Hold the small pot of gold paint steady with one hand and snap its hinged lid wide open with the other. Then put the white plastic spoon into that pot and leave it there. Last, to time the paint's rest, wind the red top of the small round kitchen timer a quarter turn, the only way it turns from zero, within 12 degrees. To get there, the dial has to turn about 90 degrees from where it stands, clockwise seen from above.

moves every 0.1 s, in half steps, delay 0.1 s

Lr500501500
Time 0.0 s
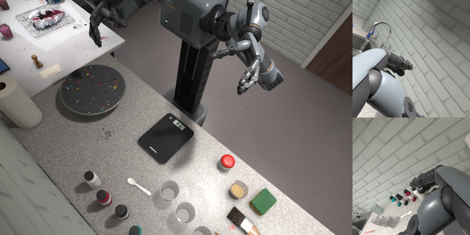C560 R449648421567524430427507432096t517487622i529606624m506607625r482607621e436707525 L543613345419524447445499583096t517513622i529394623m506393625r482393621e617678400

L508508496500498500500t500496501i500504501m500505500r500505500e456534479
L512520492502496498500e395574454
L508530488504494496500i500504501m500505500r500505500e369580454
L506536486504494494500t500495501i500502500m500500501r500503500e384562474
L518556482506490490500t500498501i500502500m500502500e396566500
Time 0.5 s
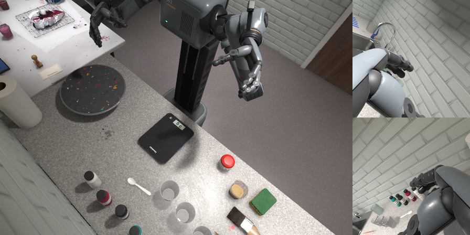C560 R449649421567524430427507432096t517487622i529606624m506607625r482607621e436707525 L545617343421526444442499582094t517509623i529398625m506398625r483399621e599690393

L532578475508484488500e426570529
L538590471510480488500e475564550
L541594467510480486500
L543594465510480486500
L541594467510480486500
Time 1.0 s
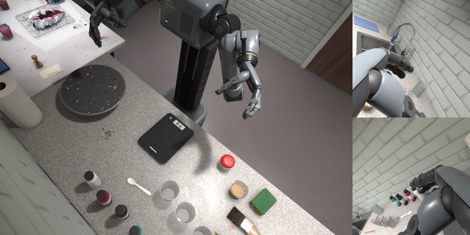C560 R449649421567524430427507432096t517487622i529606624m506607625r482607621e436707525 L554640336434539436431501572090t517507624i528400625m506400625r483400621e586707402

L539592469508480486500e531534566
L539592469508480488500e529528562
L539594467510480488500e523522556
L539592465510482486500e517516550
L539592465510482486500e513514544
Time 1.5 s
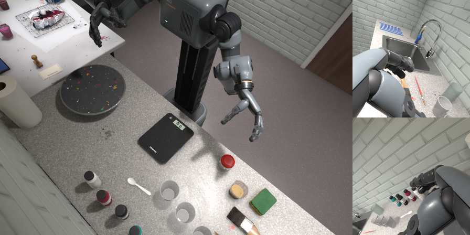C560 R449648421567524430427507432096t517487622i529606624m506607625r482607621e436707525 L565665326452552429419504558090t517507624i528400625m506400625r483400621e593716419

L539592467508480488500e511512538
L539592467508480488500e508510530
L539592467510480486500e504506524
L531594466508482488500e500504516
L523594468508484488500e496506512
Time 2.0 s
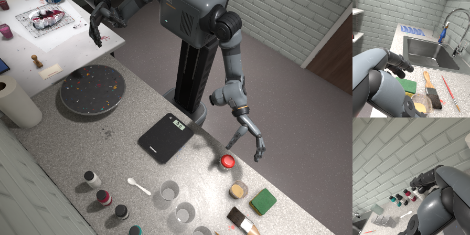C560 R449648421567524430427507432096t517487622i529606624m506607625r482607621e436707525 L576691316472563427411510544090t517507624i528400625m506400625r483400621e596719428

L512588472506488490500e490506506
L502574478504490494500e488506504
L496558484504492496500e490504500
L494542488
L498522494500498498500
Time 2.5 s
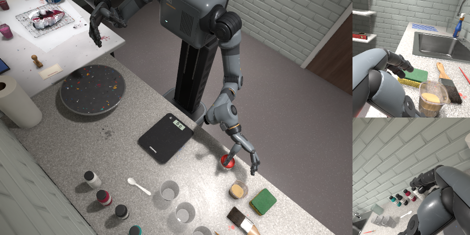C560 R449648421567524430427507432096t517487622i529606624m506607625r482607621e436707525 L578711310483568429408515535090t517507624i528400625m506400625r483400621e594720430

L500508498
hold
hold
L502510486t500499500i500502500m500502500r500502500
L504522470t500498500m500501500
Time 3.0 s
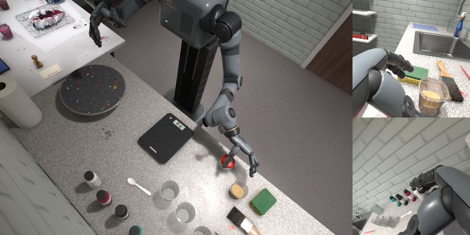C560 R449649421567524430427507432096t517487622i529606624m506607625r482607621e436707525 L578714309484568428408515535090t517507624i528400625m506400625r483400621e593720430

L507532454t500492502i500505501m500503500
L507536446t500499500i500501500m500501500
L503536450
L501532460i500498500
L498520476i500499500
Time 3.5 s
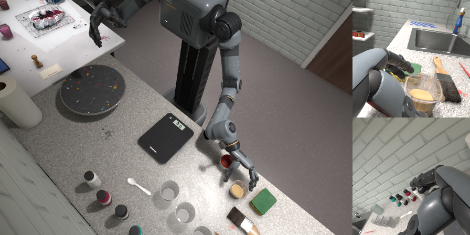C560 R449649421567524430427507432096t517487622i529606624m506607625r482607621e436707525 L579723297484568428408515535084t517504624i528403625m506402625r483402621e590719423

hold
hold
hold
L498508492t500498500i500502500m500503500r500503500
L496518482t500496500i500504500m500505500r500505500
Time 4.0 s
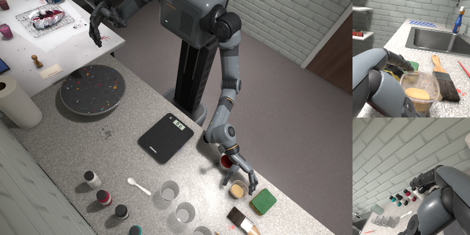C560 R449648421567524430427507432096t517487622i529606624m506607625r482607621e436707525 L579724295484568428408515535086t517505624i528402625m506402625r483402621e589718421

L496518482i500504500m500505500r500505500
L498512486t500497500i500499500m500505500r500505500
L498504494t500497500m500505500r500505500
Lt500497500m500505500r500505500
Lt500497500m500505500r500505500
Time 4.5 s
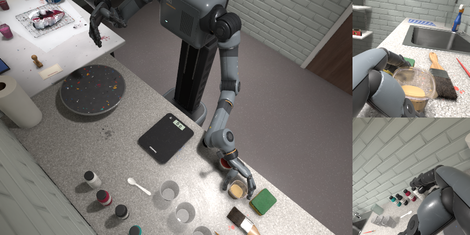C560 R449649421567524430427507432096t517487622i529606624m506607625r482607621e436707525 L578728291484568428408515535076t517499624i528403625m506410625r484410621e588718419

Lt500497500m500505500r500505500
Lm500505500r500505500
Lt499497500m500505500r500505500
Lm500505500r500505500
Lt500497500m500505500r500505500
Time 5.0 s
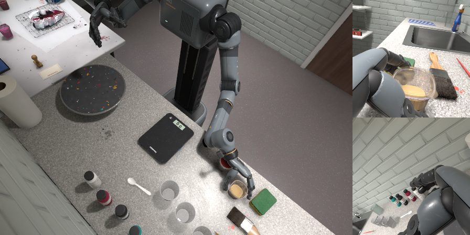C560 R449649421567524430427507432096t517487622i529606624m506607625r482607621e436707525 L578728291484568428408515535068t517495624i528403625m506417625r484417621e588718419

Lm500505500r500505500
Lt500498500m500505500r500505500
Lt500498500m500502500r500505500
Lt500496500i500503501r500495500
Lt501484499i499510501m500504499
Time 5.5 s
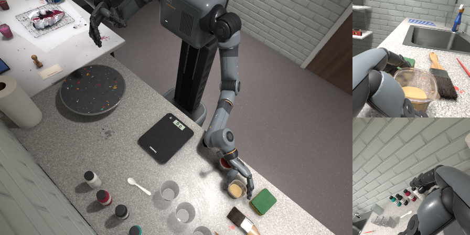C560 R449649421567524430427507432096t517487622i529606624m506607625r482607621e436707525 L578728291484568428408515535064t517493624i528403625m506422625r485424621e588718419

Lt501473497i499516501m500507498
Lt501473497i499514501m500509498
Lt502472495i499513500m500514497r500501500
Rt500502501i500498501m500497500r500497500 L500498500500502500500t502472494i499511499m500516496r500505500
Rt500508502i499492501m500492500r501492500 L494490504m500516497e510498500
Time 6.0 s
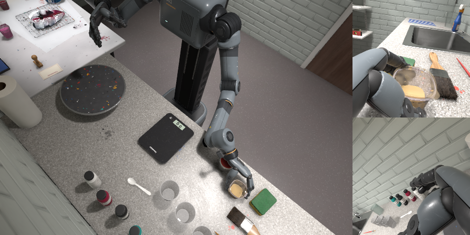C560 R449649421567524430427507432096t517487622i529606624m506607625r482607621e436707525 L578728291484568428408515535053t516488624i527415626m506421625r484418621e588718419

Rt500511501i499489501m500488500r501488500 L486478510500504500500i500507500
Rt500510501i499489500m500488500r501489500 L474468518500510500500i500504500
Rt500512500i499489500m500488500r501488500 L468466521500512500500
Rt500512500i499488500m500488500r501488500e480478528 L478476516500508500500
Rt500512500i499488500m500488500r501488500e461454551
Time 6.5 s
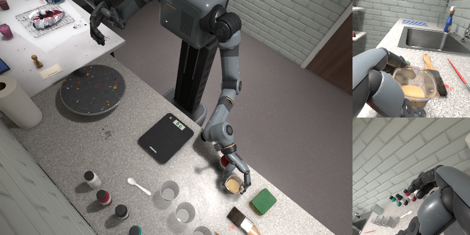C560 R449648421567524430427507432071t517502624i528590625m506591625r484590621e436707525 L573721295479568430410515541051t516487624i527417625m506422625r485422621e589718420

Rt500512500i499488500m500488500r501488500e459442559
Rt500511500i499489500m500488500r501489500e463438557
Rt500509500i500495500m500495500r500495500e465432555
Rt500502500i500496500m500496500r500496500e469430552
Rt500502500m500498500e475426548
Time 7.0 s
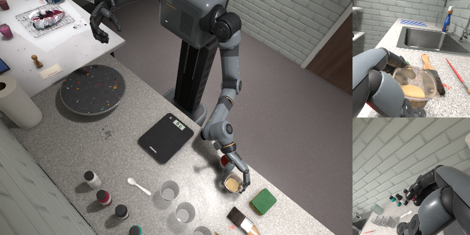C560 R449648421567524430427507432040t517518624i526575625m506575625r485575621e426692540 L572721295479568430410515542051t516487624i527417625m506422625r485422621e590718421

Ri500497500m500498500e479424548
R500500502t500508499i500495499m500497499e485422542
Rt500501500i500499500m500499500e489422536
Rt500501500i500501500e493420532
Rt500498500m500501500e498422526
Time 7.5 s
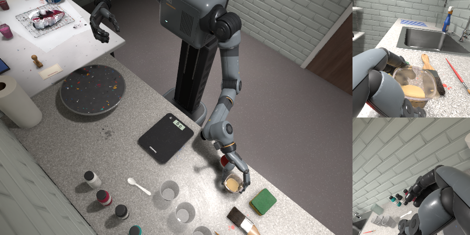C560 R449648421567524430427507432033t517522623i526571624m506572624r485574621e421671551 L572721295479568430410515542051t516487624i527417625m506422625r485422621e590718421

R500500500m500501500e502424520
Re502430516 Lt504473495m500516496
Re506438514
R504506494498498504500e502458500 L488496510500506500500
R512514478494494516500e488494476 L460488527500518500500
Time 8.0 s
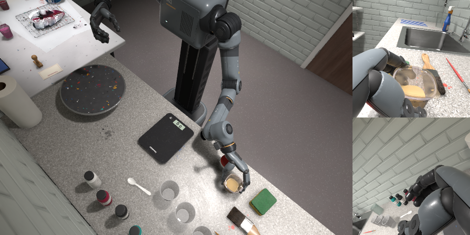C560 R449649421567524430427506432035t517521623i526573625m506573624r485574621e421651557 L572721295478568430411515542051t517487624i527417625m506422625r485422621e590718421

R523528462490490528500e475528452 L435490543500528500500
R533538447485486536500 L425490551500534500500
R539544439483484542500 L423492553502538500500e525502534
R541544435483484544500 L423492551500538500500e528498528
R543546435483482546500 L421492551500538500500e526496522
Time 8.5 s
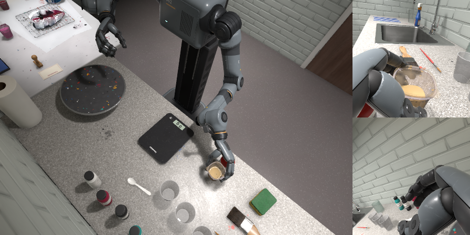C560 R457658408566537435438477425036t517521623i526573625m506573624r485574621e416658543 L553718308459568439426515566051t517487624i527417625m506422625r485422621e594720428

R541546437481482546500 L421492551500538500500e524494518
R539546439481484546500 L421490553500538500500e524492512
R539546439483484544500 L421490551500538500500e524492506
R541546437483484544500 L419490551500538500500t501473495i501505501e522490500
R541544437481484544500 L421492551502538500500i501505501e520488494
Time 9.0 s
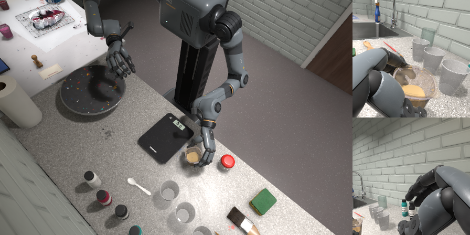C560 R468671391558553438468445423036t517521623i526573625m506573624r485574621e413665521 L531716323441568456454516587051t517487624i527417625m506422625r485422621e600718433

R541546437481484546500 L421492551502538502500i501505501e518486488
R539546437483484546500 L421492549500538502500i501506500e516486484
R537550441483484544500 L421490549500538500500e512486476
R535558447483484542500 L419490551500538500500e508484470
R529564456485486536500 L423490549500536500500i501505500e505486468
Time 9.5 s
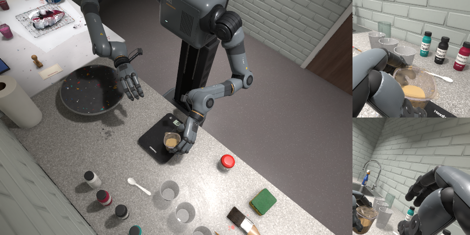C560 R478685373543564436507427432036t517521623i526573625m506573624r485574621e416655498 L510714338430568480486515598051t516487624i527417625m506422625r485422621e604715429

R519566468490488528500 L431492541500532500500i501504500e503486468
R510562480492492522500 L445494533500526500500i501504500e500488470
R506546488494496516500 L462494523500518500500i501505500e498490478
R506532494496498510500 L474496518500512502500i501505500e498494484
L488496508i501505501e500496492
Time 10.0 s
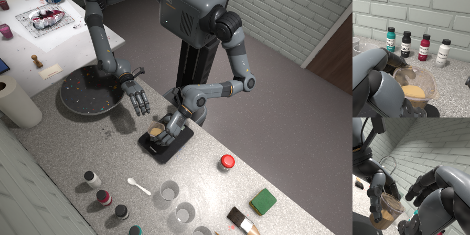C560 R482701366534567434529426440036t517521623i526573625m506573624r485574621e421657486 L494713348427568497510516598051t516487624i527417625m506422625r485422621e604712422

Lt503472495i501504501e500498498
Li501505500
Li501506500
R506502496500498500500 Li501506500
R518506484500496500500 Li501504500
R532508471500494500500 Li501505500
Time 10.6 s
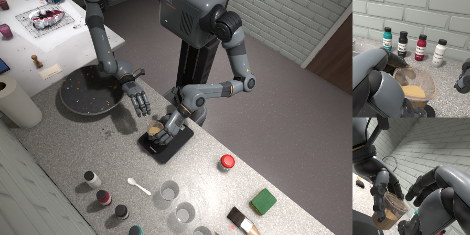C560 R483702366534567434530426440036t517521623i526573625m506573624r485574621e422658485 L494713349427568498511515598051t516487624i527417625m506422625r485422621e604711421

R539508463500494500500 Li501505500
R537506463500496500500 Li501505500
R524502470 Li501504500
R512500478 Li501504500
R506498486 Li501504500
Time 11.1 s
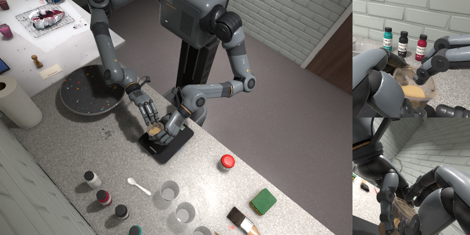C560 R492704357537567435533426442036t517521623i526573625m506573624r485574621e429658474 L494713348427568498511515598051t516487624i527417625m506422625r485422621e604711421

R504492492 Li501504500
R502482496 Li501504500
R500474498 Li501504500
R500472500 Li501505500
R502470498 Li501505500
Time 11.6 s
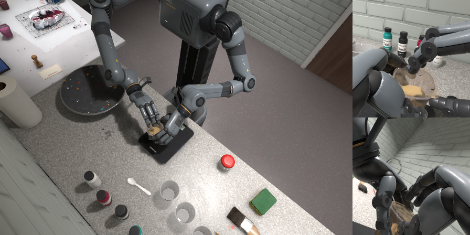C560 R492701355536567435532426442038t517518624i526573625m506573624r485574621e431656472 L494712348426568498511515598051t518487624i527417625m506422625r485422621e604711421

R502468496t500505500 L500504502500500498500i501506501
R502466494t500509499 Lt498473495i501506501
R502462492t500513499 Li501507500
R502462482t501517499 Lt495474494i501509500
R499464466t501520498 Li501510500
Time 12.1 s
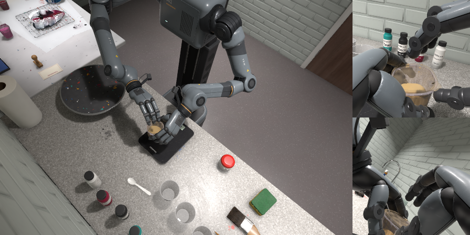C560 R493694353536567435533426442048t516508624i526573625m506573624r485574621e431651472 L494711348426567498511515598051t521486624i527414625m506424625r485422621e605711420

R493466452t502524498 Lt494474494i501511501m499513496
R485464442t501529497 Lt498474495i499514501m500510498
R479470438t501533496 L496514508
R483498438t503533495 Lt502492498
R479522440t502510498 Lt501489496i499516497m500511498r500503500
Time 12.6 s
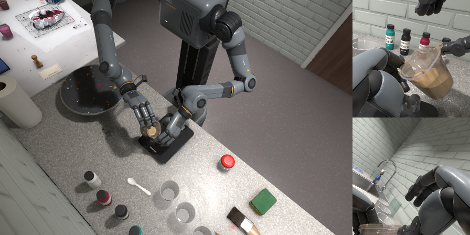C560 R489686342537567436533426441033t515523623i526573625m506573624r485574621e440640463 L494713348426567499511513599019t518462619i527420625m506435623r485422621e605711421

R475536446t500491502 Lt501489497i499514497m500513499r501509500
R481536460t499485503 Li499512497r501514500
R490520480t499487503 Lt498516507i500498502m500496503r500502500
Lt497515507i500498502m500498502r500503500
Lt498512506m500501502r500505500
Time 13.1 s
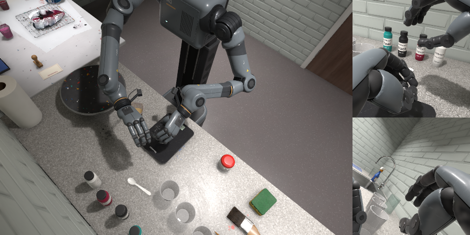C560 R485693330537567436533426442033t517524623i526573625m506573624r485574621e454647454 L494713348427568498511515598000t519453618i525436622m506445622r486433621e604711421

R500498502500500500500 Lt499501502i500503501m500504501r500505500
Lt500496500i500503500m500504500r500505500
Lt500495500i500504500m500504500r500505500
Lt500495500i499505500r500505500
Lt500496500r500506500
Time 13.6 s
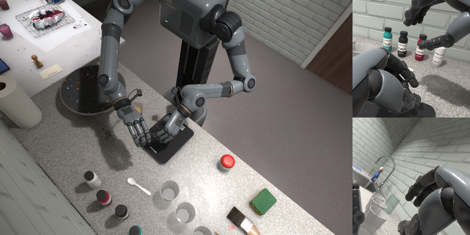C560 R484693330537567435533426442036t516521624i526573625m506573624r485574621e454647454 L494713348427568498511515598004t517463624i525437624m506447624r486437621e604711421

Lt500496500i500504500r500505500
Lt500501501i500497502m500498501
Lt499517503i501484503m500486503r501507496
Lt499534502i503465501m500469504r501519477
Lt501540500i504462498m500459502r501517459
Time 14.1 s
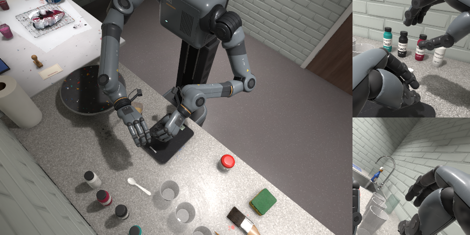C560 R484693330537567435533426442036t516521624i526573625m506573624r485574621e454647454 L494713348427568498511515598005t517463625i525436627m506445626r487445621e604711421

Lt501537496i503470496m500462498r500509455
Lt500526495i502484496
Lm500486497r500499487
Lt500507498m500492498r500499495
Lr500499496
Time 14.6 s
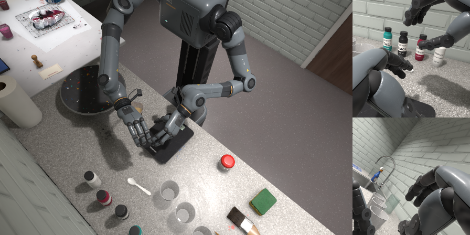C560 R484692330537567435533426442036t516521624i526573625m506573624r485574621e454647454 L494713349427568498511515598095t517509623i529396624m506399626r487461571e604711421

hold
R500500502 Lt500498501i500505502m500501500r500499499
R492492518 Lt500495502m500505500
R483478542
R471464568 Li500502500m500504500
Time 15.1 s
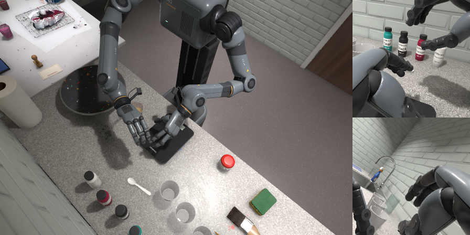C560 R484691332537567435533426442036t516521624i526573625m506573624r485574621e452646455 L494713348427568498511515598096t517510623i529398625m506396625r487460567e604711421

R465458587 L498498504t500496501i500502500
R462458599 L496496518498494500500t500499500i500499500
R462468601502496500500 L491492536498486502500t500498501i500497499m500501500
R462482603 L485488556498480504500t500494501i500499499m500504500r500500498
R462494605502496500500 L481486570496474504500t500488503i500503501m500506501r500500497
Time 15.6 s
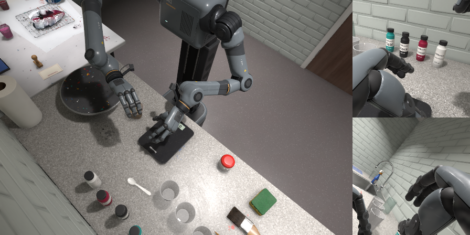C560 R474682356537567435533426442036t516521624i526573625m506573624r485574621e430634475 L493712353426567492504516599090t517507624i528402626m506399625r487460567e602714425

R460502605502496500500 L479484574494472504500t500490502m500505500r500500497
R458506605502494500500 L479484576496472504500t500505499i501495498m500497500r500500501e453530563
R460508605504494500500 L479490576496472504500e457522557
R460508605504494500500 L481496574496472504500
R460510605 L481504574496472504500r500500501e465512551
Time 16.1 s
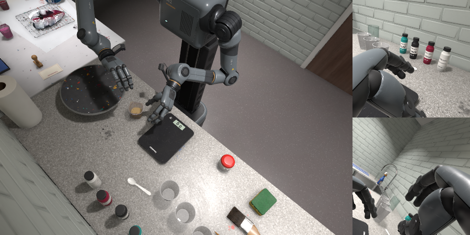C560 R464682385538568438535427442036t516521624i526573625m506573624r485574621e418629500 L488708373429564470478520595088t517505624i528401625m506400625r487460566e590724442

R460508605502496502500 L479512572496474504500i500499500e480506522
R458508607502494502500 L479522572496474504500e484504508
R458508605504494500500 L481530570496476504500e484504496
R460508605504496500500 L483532562496478504500e482504486
R460510605504496502500 L487530552498480502500e480504482
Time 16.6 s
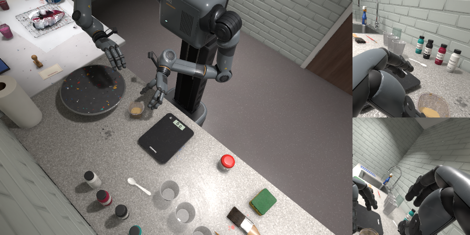C560 R453684414540569440538428442036t516521624i526573625m506573624r485574621e417624526 L483712391436559451454522586091t517507624i529399625m506399625r487460567e584726449

R462508595 L489526540498486502500e480502486
R467508581502496500500 L492518530498490500500e484502490
R475506562502496500500 L496510516500494500500e488502494
R481504544504496500500 L498504504
R490504526
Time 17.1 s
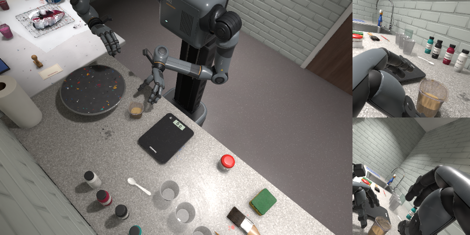C560 R446685436541570441540429443036t516521624i526573625m506573624r485574621e423624548 L481716399441557443444523580091t517507624i529399625m506399625r487460567e579726446

hold
hold
hold
hold
L496510488494506502500t500499500i500501500m500501500
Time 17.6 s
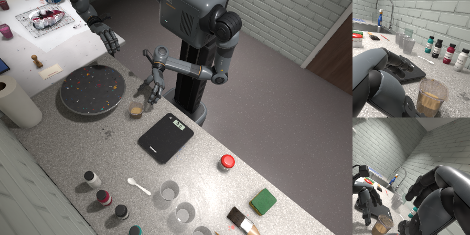C560 R445686438541571442541429442036t516521624i526573625m506573624r485574621e424624551 L481717399441557443445523580091t517507624i529399625m506399625r487460567e579726446

L492520476486512506500t500496501
L491528464480516510500t500499500
L487534458478520510500
L481534458482516508500
L477528466488512506500
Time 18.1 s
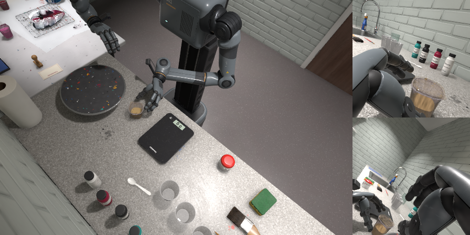C560 R445686438541571443541429442036t516521624i526573625m506573624r485574621e424624551 L478723391430545444454532583089t517506624i528400625m506400625r487460567e586724438

L484516480494506504500t500501500
hold
hold
hold
hold
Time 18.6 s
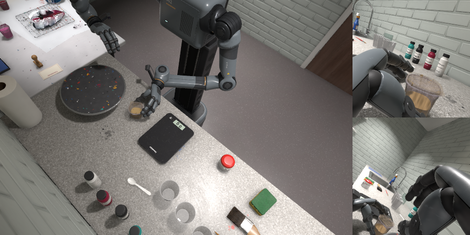C560 R445686438541571442541429442036t516521624i526573625m506573624r485574621e424624551 L475726387427541445456534583090t517507624i528400625m506400625r487460567e587723433

hold
L488508494t500496500i500505500m500504500
L478514486
L480512484t500496500i500499500m500504500
L486508488t500497500m500504500
Lt500497500m500504500
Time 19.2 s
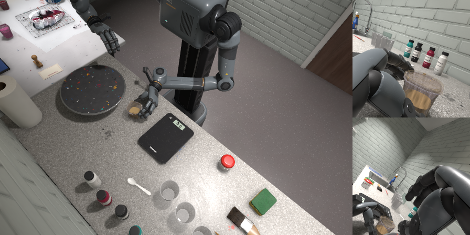C560 R445686438541571443541429442036t516521624i526573625m506573624r485574621e424624551 L472728385427541445456534583082t517503624i528404625m506404625r487460567e583724432

L498502500t500497500m500504500
Lt500497500m500505500
L500500500t499497500m500505500
Lt499497500m500505500
Lt500497500m500505500
